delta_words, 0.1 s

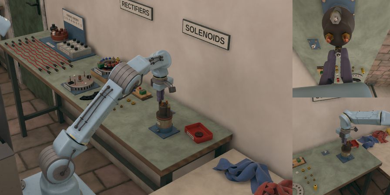R 53 915 1656, -1 100 -1, -66 -1 -75, 11. Camera 1080, 0 48 88, 100 1 0

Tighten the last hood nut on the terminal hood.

R left 2 away 3 cw 27 tipright 1 close 5
